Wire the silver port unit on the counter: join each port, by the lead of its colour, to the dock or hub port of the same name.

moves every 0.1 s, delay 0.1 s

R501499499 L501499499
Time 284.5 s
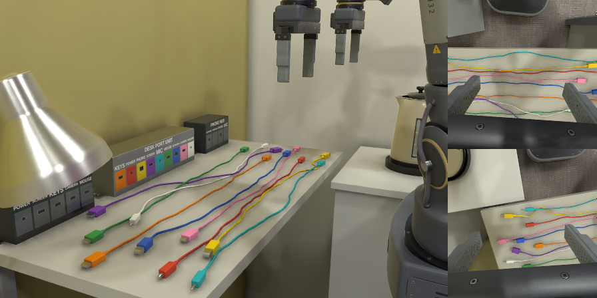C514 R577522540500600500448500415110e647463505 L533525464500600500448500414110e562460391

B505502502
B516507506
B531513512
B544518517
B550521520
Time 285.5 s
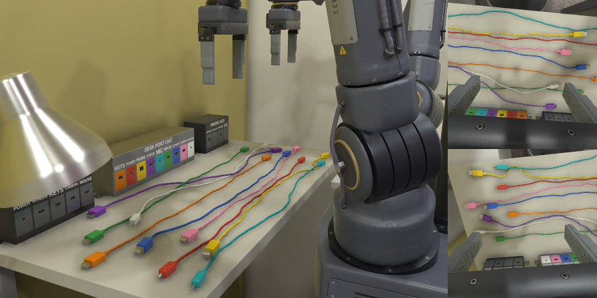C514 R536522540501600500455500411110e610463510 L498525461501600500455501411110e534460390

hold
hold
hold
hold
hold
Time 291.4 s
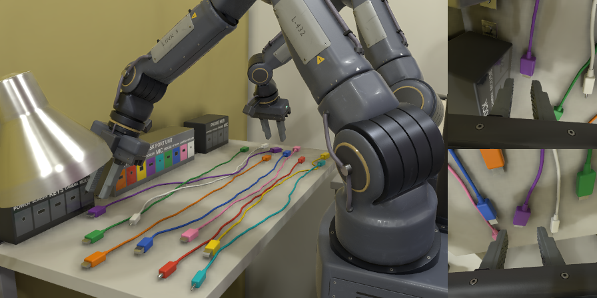C514 R538580577525590535419500558038e577475530 L437579454459590484587532463023e517479437

hold
L500500499
L500505499
L500511498500499500500
L500517498500498500500
L500519498500497500500
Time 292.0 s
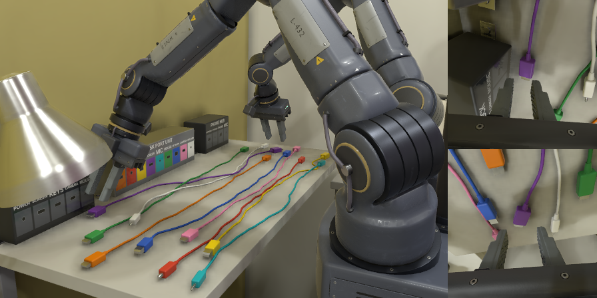C514 R538580577525590535419500558038e577475530 L436582454460590483587532463023e516481439

L501515498
L501509498
L504503497
L507502495
L512502493
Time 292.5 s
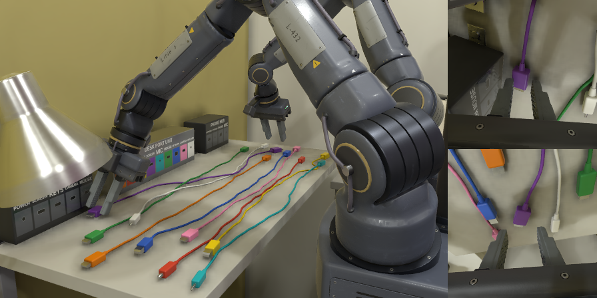C514 R538580577525590535419500558038e577475530 L437587454459590483588533465023e516483441

L516502490
L519502489
L519502489
L517502491
L512502492
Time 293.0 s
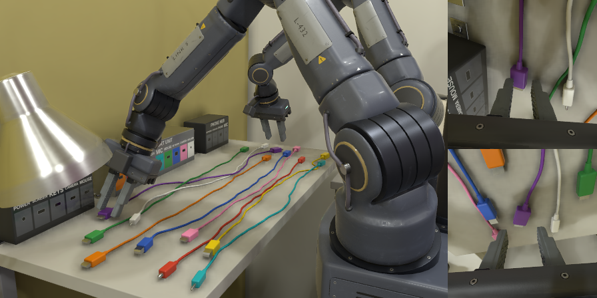C514 R538580577525590535419500558038e577475530 L444587450459590483588534465023e521479440

L507500495498500498500
L504498496497500496500
L503495497494501493500
L502492498492502491515
L500489500491503490500
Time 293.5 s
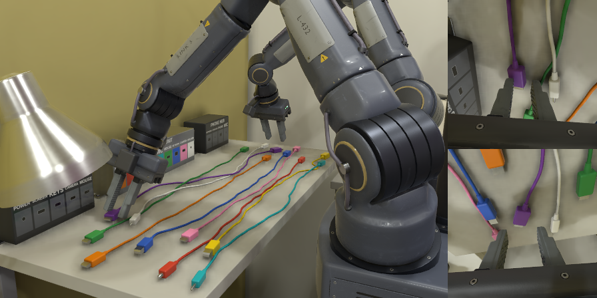C514 R538580577525590535419500558038e577475530 L447586449465591478589526463023e520479439

L498488502490503489500
L496489504490503490500
L495491506491502491500
L496493505493502494500
L497495503496501496500
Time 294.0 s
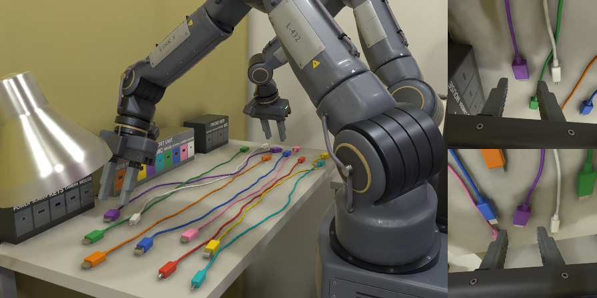C514 R538580577525590535419500558038e577475530 L445581451479591464590503456038e514484441

hold
hold
L500500498500500500500
hold
R500500499 L501500499500500500497
R501504499500501501500 L501504498500498500497
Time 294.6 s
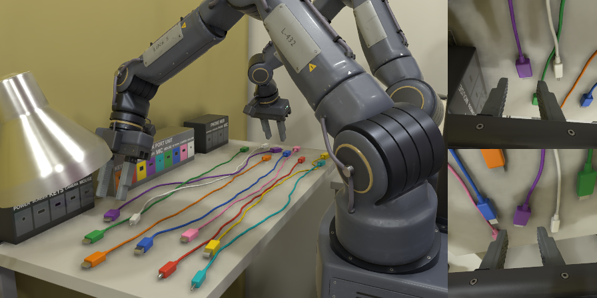C514 R538580577525590535419500558038e577475530 L444580452481591462590500456038e513485441

R501510499500502501500 L502510497500496500497
R501517499500502500500 L502517497500495500500
R501520499 L502520498500496500500
R501516499500501500500 L501516498
R501509498 L501509498
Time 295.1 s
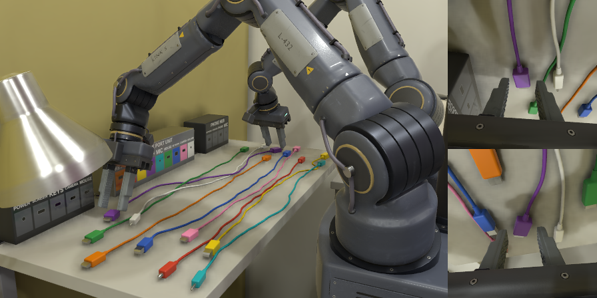C514 R539587577526591534420500560038e573478532 L445587451484590461592499461035e511489444

R501503498 L501504499
hold
hold
R500499499500500500462 L500500499500500500465
hold
hold
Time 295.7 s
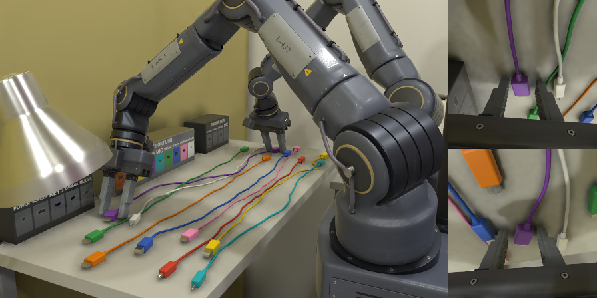C514 R539589577526591534420500560038e572479533 L445589451484590460592499461034e511490445

hold
hold
hold
L502499498
R500494499500497500500 L502495498500502500500
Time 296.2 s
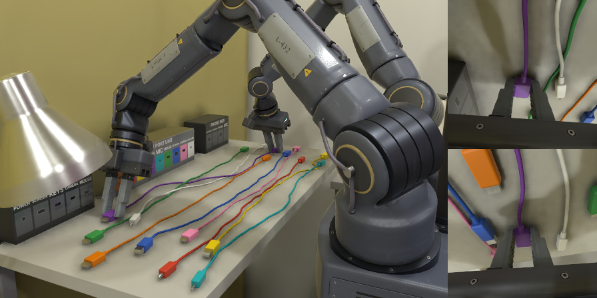C514 R539589577526591534420500560020e572479533 L445589451484590461592500461020e511490445

R500488499500494500500 L502489498501505500500
R497480496500489500500 L502482496501510500500
R493474490500485500500 L503479494500514500500
R487472480500483500500 L500480492500516500500
R481474471500482500500 L497485490500517500500
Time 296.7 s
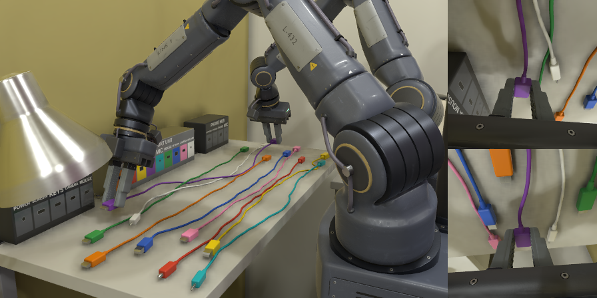C514 R536579573518591538410500543020e579473528 L445581449477591465583500445020e515482439

R476476464500481500500 L495489488501518499500
R475477460500481500500 L494490488501518500500
R475477459500481500500 L494491487500518500500
R474477459500481500500 L494491488500518500500
R474478460500481500500 L494492487500518500500
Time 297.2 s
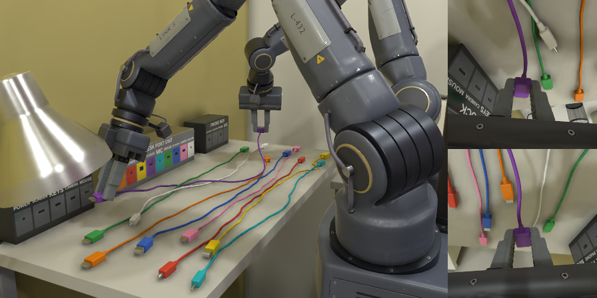C514 R523567554504591542400500510020e583468521 L442576443467591474561500421020e516475428

R474478460500481500500 L494492487501518500500
R473482461500481500500e498499497 L494493488501518499500
R471487462500480500500 L494494489500519499500
R470498468500481500500 L493497490500518500500
R467505470500481500500 L493498491500518500500
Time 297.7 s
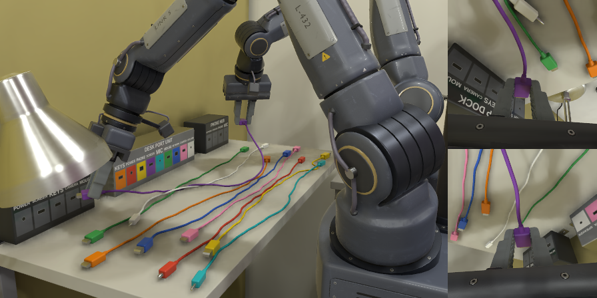C514 R508560535490591541403500476020e581467518 L439573438462591486533500405020e515470416

R465510472500481501500 L492499491500518500500
R465511473499481501500 L492500492500518499500
R465512473499480500500 L492500492501519499500
R465512473500480500500 L492500492501518500500
R465513472500480501500 L493501492500518500500
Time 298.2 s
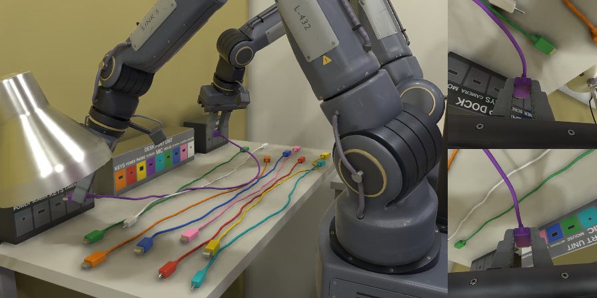C514 R489566521477591535417501444020e567472518 L434574433460592500500500400020e511470404

R466512473500481501500 L494501493500518500500
R466512473500481500500 L493501493500519499500
R467512473500481500500 L493501493500518499500
R469513477500482501500e475518503 L492503495500516500500
R472515482500483501500 L492506497500515500500
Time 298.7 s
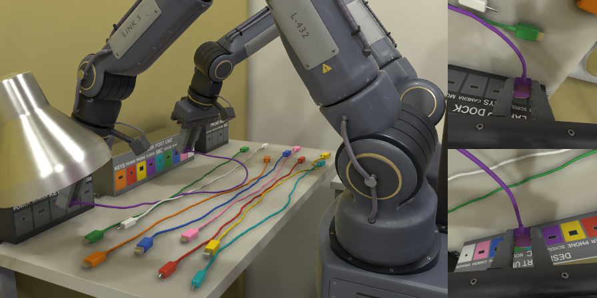C514 R472573507467591525440500420020e554479518 L430575430463592512470500405020e506472393

R477516491500487501500 L492510501500512500500
R483516497500490500500 L492512503500509500500
R490512502500493500500 L494510504500506500500
R495508502 L496507503500504500500
R499503501499498501500 L498503501
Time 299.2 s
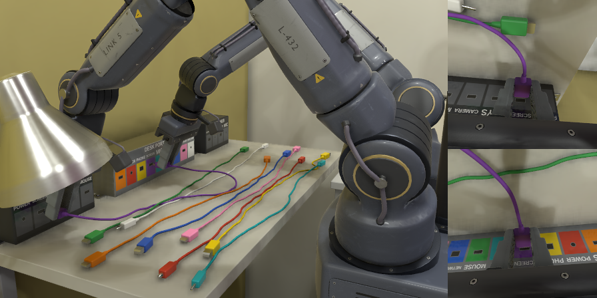C514 R463580505463591519454500411020e547486520 L426580431465592517456500410020e500477390

hold
R501499501500500500500
hold
R501499500
hold
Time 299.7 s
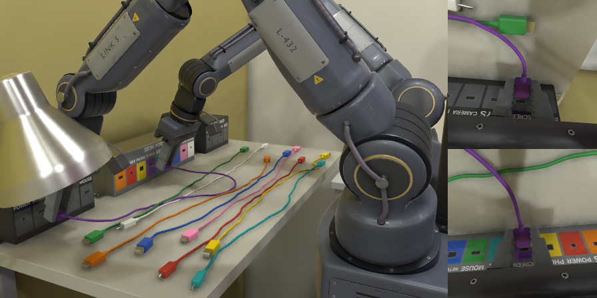C514 R463581505462591519455500411020e547486520 L425581431465592517455500411020e499477390

R501499501 L500499501
R499499502 L499498502
R497500503 L497498503
R495500503500501500500 L495498504
R494499504 L493499504
R494500504 L493499504500500501500
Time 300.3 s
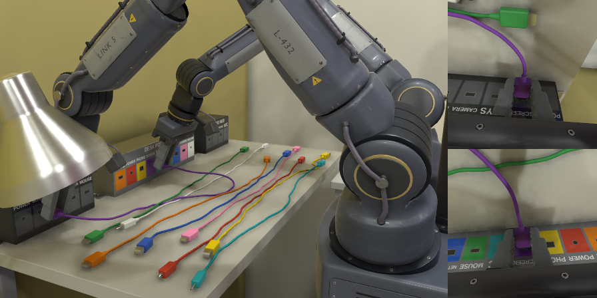C514 R461580507463591519454500411020e546487520 L423580433465592517455500411020e498478391

R493500504501500501500 L493499504
R493500504501500502500 L493499504501500502500
hold
L494499504
hold
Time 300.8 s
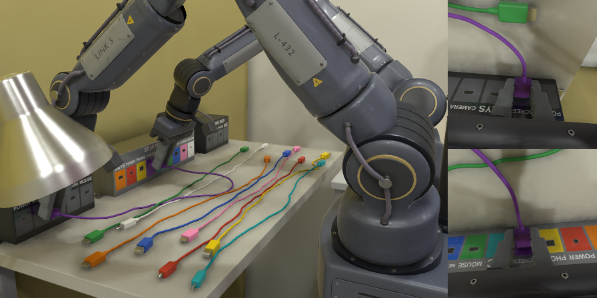C514 R460581507463591520454500411020e545488520 L423580433465592517455500411020e497479392

hold
R491500505501500503500 L491499506502500503500
R488499507 L488499507
R486499508501500504500 L485499509502501504500
R484499509 L483499510502501505500
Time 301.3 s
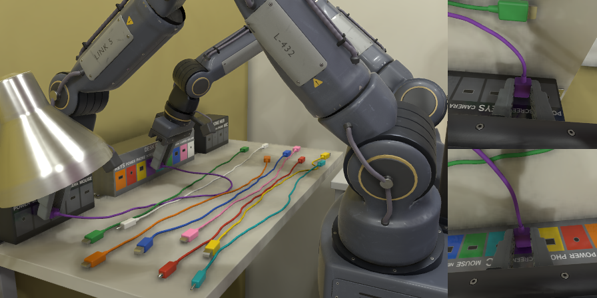C514 R459581507462591520454500411020e544489520 L422580433465592517455500411020e496480392

R483499509502499504500 L482499510503500505500
R482499510502499505500 L483498510503500505500
hold
R483499509 L485498509
R488499507501499504500 L489498507502500503500
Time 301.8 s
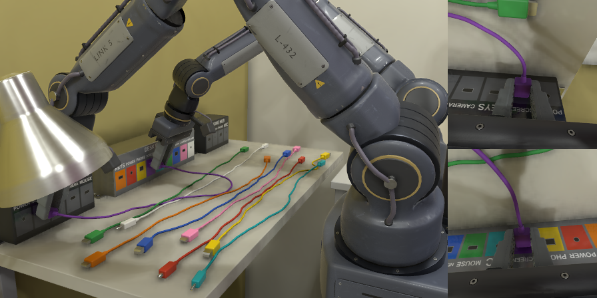C514 R459581507462591520454501411020e544489520 L421580433465592517455500411020e495481393

R492499505501499502500 L494499504501500502500
R497499503500499501500 L498499502501501501500
R500500501 L502499500500501501500
R501500500500499500500 L503499500500501500500
R502500500
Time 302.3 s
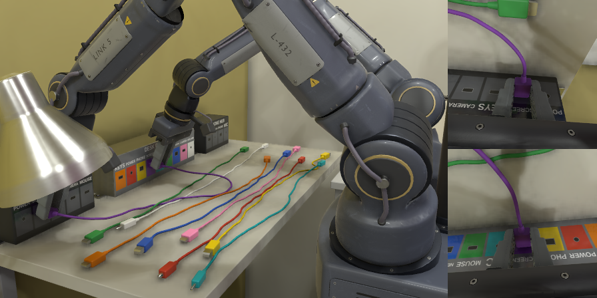C514 R460581507463591520454500411020e545488520 L421580433465592517455500411020e497479392

hold
hold
R502500500499500500510 L503499500500501500510
hold
R502500500
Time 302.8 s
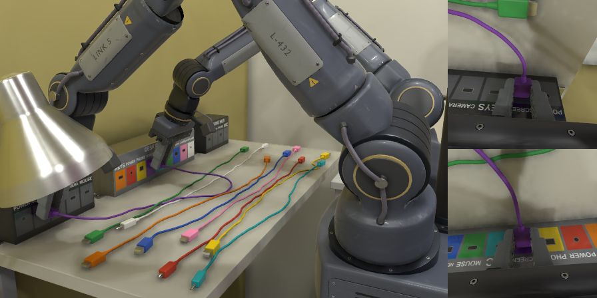C514 R460581507462591519454500411020e545487520 L422580433465592518455500411023e497479392

hold
hold
hold
R501498500 L501499500500499500500
R502495500500502500500 L502495499500498500500
R505491499500504500500 L504491498500496500500
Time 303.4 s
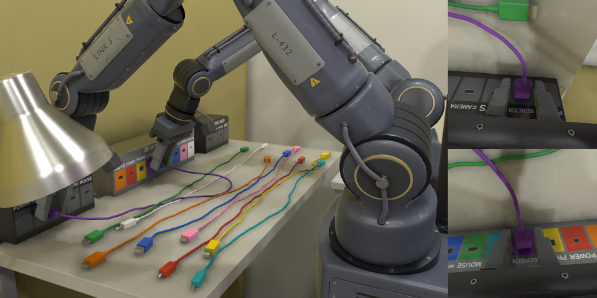C514 R460581507463591519454500411030e546487520 L422580433465592517455500410030e498478392

R509485500500508500500 L506485497500492500500
R513481504501511500500 L508481496500488500500
R517482512501514500500e512489499 L508483496500485501500
R522487520500517500497 L508489496500483501497
R525491527500519500500 L507493498500481500500
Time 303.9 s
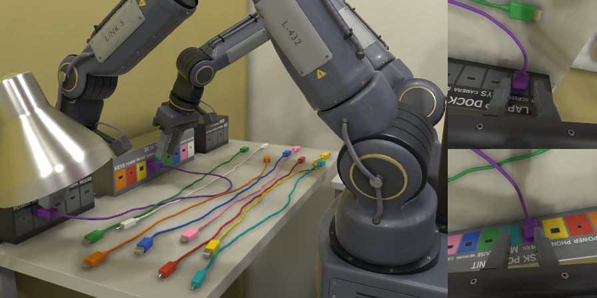C514 R466573510467591526439500421030e551482518 L425573431462592511473500404030e504473395

R526494530500520500500 L507495498500480500500
R526495530500520500500 L507497497499480500500
R526495531500520500500 L507497497499480501500
R526496533500520500500 L507496497500481501500
R526498535500520500500 L508496497500481501500
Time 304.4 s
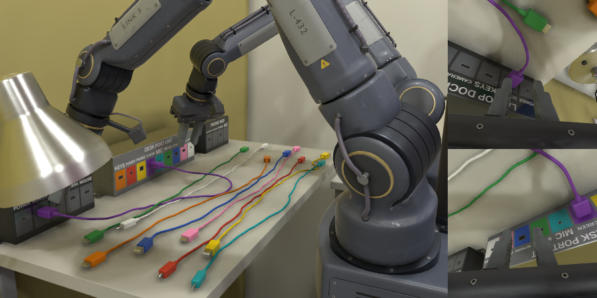C514 R478570525478591536415500447027e559477520 L428571430460592497508500400027e509471405

R526501538500519500500 L508497497500480500500
R526503541500520500500e509501511 L508497498500480500500e504501516
R526504542500520500500 L509499498500480501500e503502515
R526504542501520500500 L511502499499480501500
R525504540501519500500 L513505500499480500500
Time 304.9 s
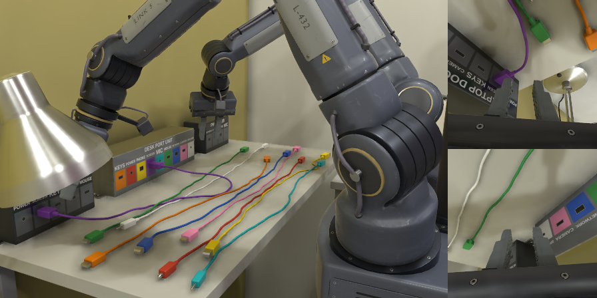C514 R491572546491591541402500480027e564477524 L432570429463591483542500409027e512471413

R526504541500520500500 L514507500500480500500
R525505538500520500500 L514509500500480501500
R525507536500519500500 L514510500500480501500
R525509533500519500500 L513511499499480500500
R525510531500520500500 L511510498499481500500
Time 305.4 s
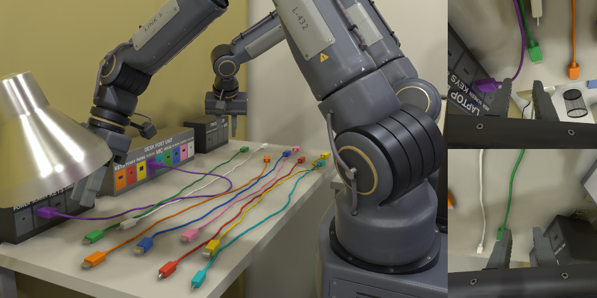C514 R504575566506591542401500514027e565479528 L439575429470591471571500430027e513474423

R524510528501520500500 L510511497500481500500
R522510525500518500500 L510510498500482500500
R517507519500513500500e499509511 L508507498500487500500
R511504512500508500500 L505504499500492500500
R506501505501504500500 L503502498500496500500
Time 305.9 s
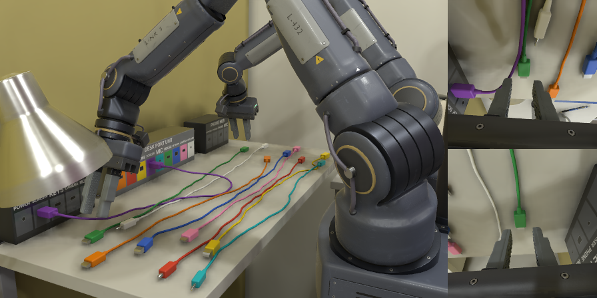C514 R514580579518591538410500543027e565482533 L443580429480591463588500453027e512477429

R502500501
L501500499
hold
L501500499
L502503495500499500500
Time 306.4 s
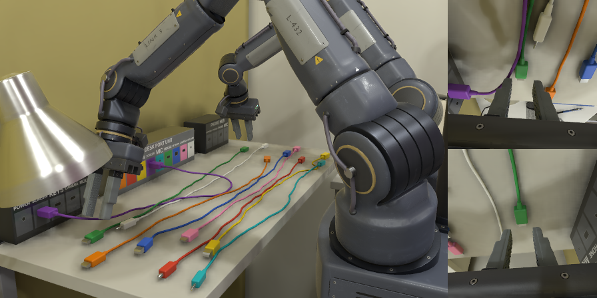C514 R515580580519591538411500545027e564483533 L443580429481591462589500455027e512478430

L503507491
L504512489
L504514489500499500500
L504512492
R501499499 L502507497
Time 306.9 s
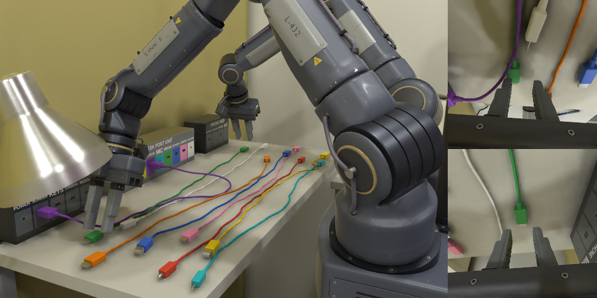C514 R515580580519591538411500545027e564483533 L445586424482591462590499457027e510479430

L503503498
L506502497
L511502495
L514502493
L513502493
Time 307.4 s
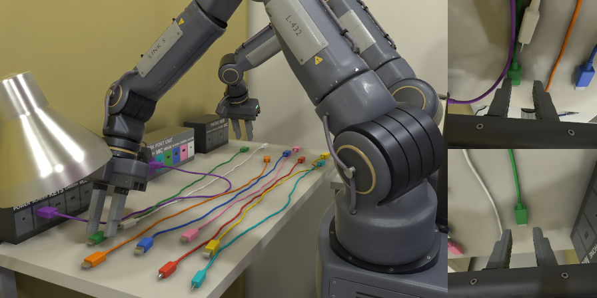C514 R515580580519591538411500545027e564483533 L447586423481590462590501456027e512478430

L510502494
L506499497500498499500
L503495498500497499500
L497489502500495500500
L493484506500493500500
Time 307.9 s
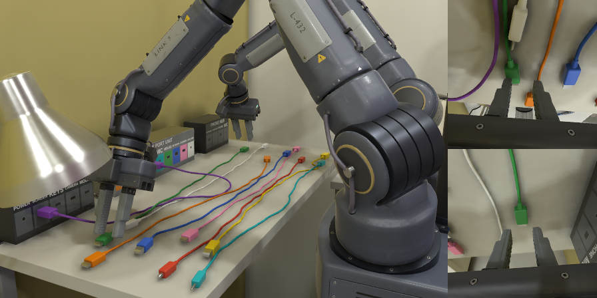C514 R515580580519591538411500545027e564483533 L449584422483591461592500460027e514476429

L491486508500494500500
L492491507500495500500
L496496504
L499498501
hold
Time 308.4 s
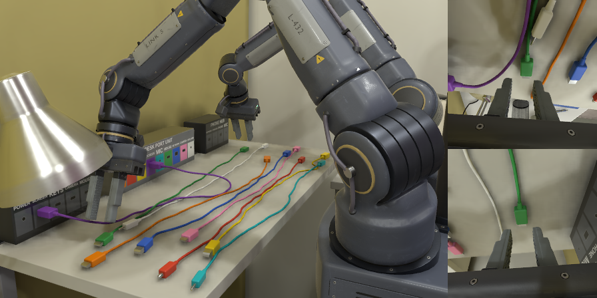C514 R515580580519591538411500545027e564483533 L446580425486591460594500467027e513478430

hold
R501504499 L502505499500499500500
R501510498500499500500 L504510498500497500500
R501518498 L505517498500496500500
R501520499500499500500 L504520498500497500500
R501516499 L503517498500498500500
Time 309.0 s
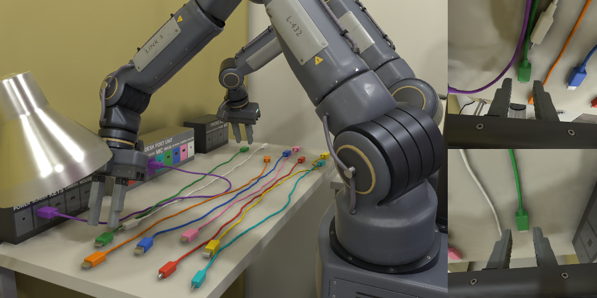C514 R515585579519591538410500544027e562485534 L447585425487590459595500470027e511480433

R500509499 L502510498
R500503499 L501504499
hold
hold
R501499499500500500473 L500500500500500500473
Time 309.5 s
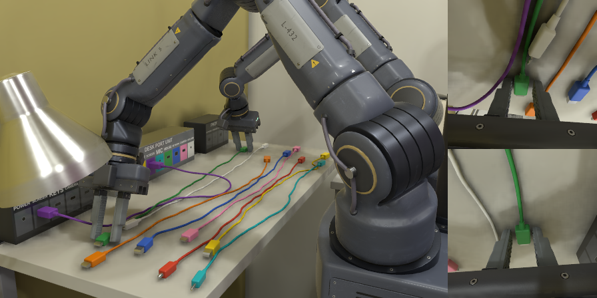C514 R515589579518591538410500544027e561486534 L448589425488590459596500472027e510482434

hold
hold
R500499499
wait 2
L502499498
R500494499500498500500 L501495499501503500500
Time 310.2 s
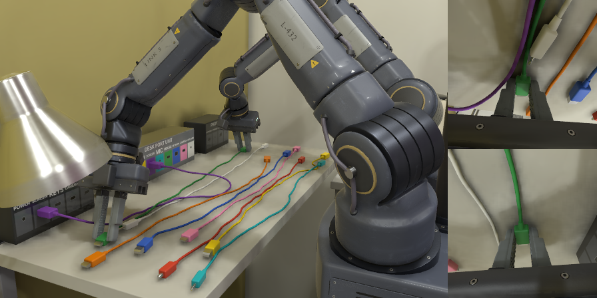C514 R515589579519591538410500544017e561486534 L447589425488590459596500471017e510482434

R500489499500495500500 L500489499501506500500
R500480495500490500500 L499482501500511500500
R500475490500487500500 L499478502500514500500
R500472482500485500500 L499479506500517500500
R500473474500484500500 L498484509501519500500
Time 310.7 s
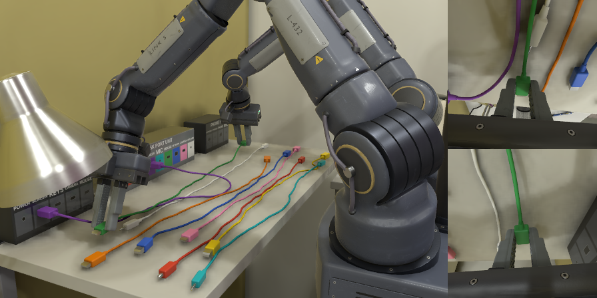C514 R515581577513591540405500530017e568479531 L447582426481591462590500456017e514476429

R499474468500483500500 L497489512500519500500
R499474464500483500500 L497491513500519499500
R499475463500483500500 L497492513501519500500
R499475462500483500500 L497492513501519500500
R499475461500482500500 L498491513501520500500
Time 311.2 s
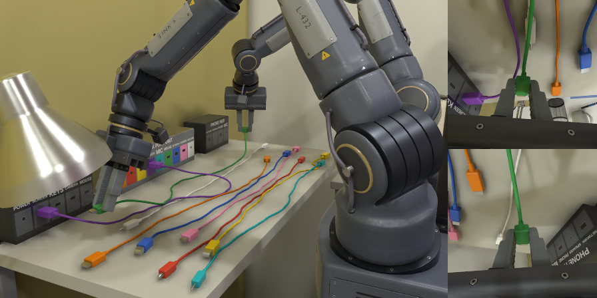C514 R514568560500590543400500499017e580470523 L445577433470591471569500428017e517472424

R498477462500482499500 L498492514500519499500
R494481465500482499500 L498493513500519500500
R490488468499483500500 L498495513500519500500
R484496472499483500500 L498496512501519500500
R478503475500483500500e490504504 L498498513501519499500
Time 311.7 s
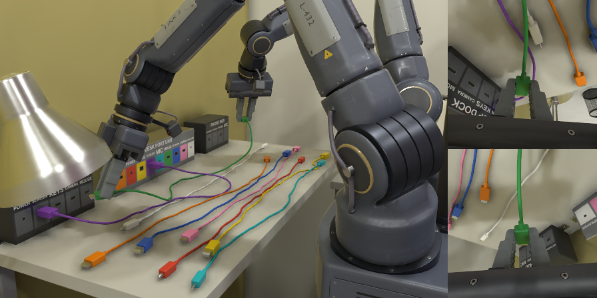C514 R511559542487591540405500468017e586466519 L444573440463591483541500409017e518469418

R473509480500483500500 L498500512500519499500
R470512481500482501500 L498501512500520500500
R469514482500482501500 L499500512501519500500
R468514481500482500500 L500500512501519500500
R469514482500483500500 L499500512500519500500
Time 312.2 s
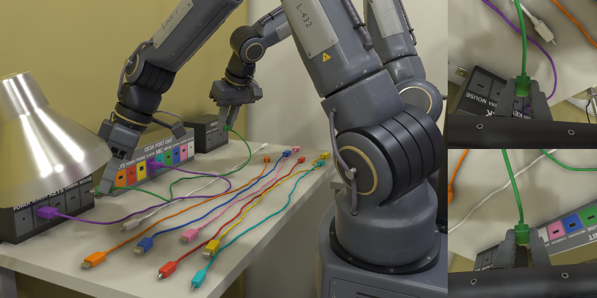C514 R496565532475591534420500441017e575470522 L443573446460592497508500400017e515469412

R469515481500483500500 L499501512500520499500
R470515482500482501500 L499501512500519499500
R470515483500483501500 L499501511500519500500
R474515487500485501500 L499503511500518500500
R477515491500487500500 L497505510501516500500
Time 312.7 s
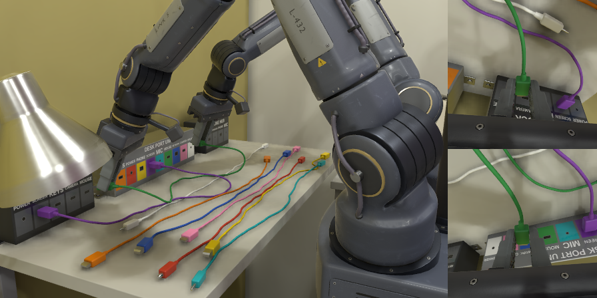C514 R480573523466591525441500419017e563477524 L442574453462592510473500404017e510471407

R482515496500489500500 L494510509500513499500
R487514500500492500500 L492513508500510500500
R491511501500495501500 L493512506500507500500
R495507501500497501500 L496507503501504500500
L499503501
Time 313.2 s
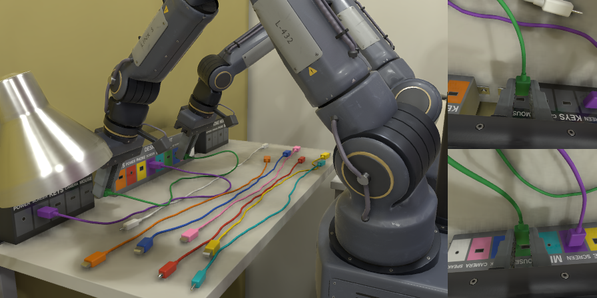C514 R472580522462591520454500411017e557482526 L438580457465592517456500410017e503475406

hold
R501499500
hold
L500499499
R500500500 L499499499
R498500501499500499500 L498499500499501501500
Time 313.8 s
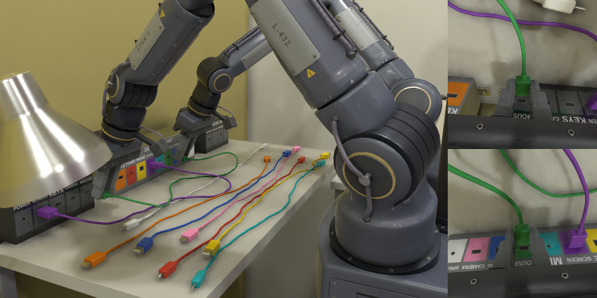C514 R471580522462590519455500411017e557483526 L438580457465592518455501411017e503476406

R496499503 L496499502
R494499504 L494498503
R492499504 L492498503
R492499504501500501500 L492499503501500501500
R493499504 L493499504
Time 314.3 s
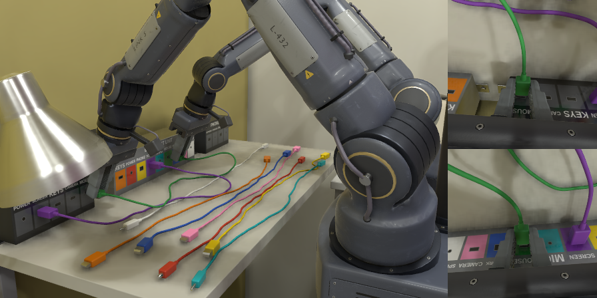C514 R468580524463591518455500411017e555485528 L435580458465592517454500411017e501477407

R493499504501500502500 L493499503
hold
hold
hold
hold
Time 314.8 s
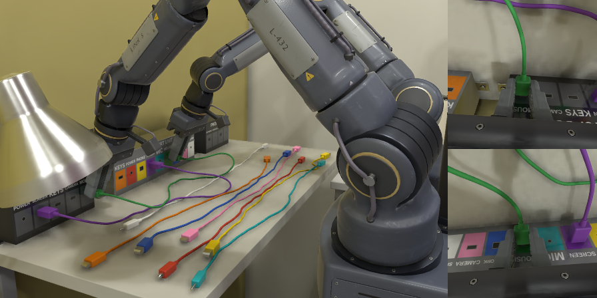C514 R468580524463591518455500411017e554486528 L434580459465592518454500411017e500478407

R492498505502500503500 L492499504501500503500
R488498507502500504500 L488499506502500504500
R485498508502500504500e496505503 L486499507502500504500
R483498509502500505500 L485499507502500504500
R484498509 L485498507502500504500
R484498509502500505500 L484498508
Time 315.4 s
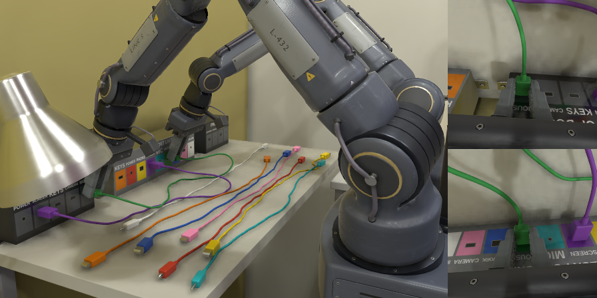C514 R467581525462591519455500411017e553487528 L433580459464592518454499411017e499479409

hold
R485498508 L485498507
R489498506501501504500 L489498505502500503500
R494498504501501502500 L494499503501500502500
R499498502500501501500 L498499501501500501500
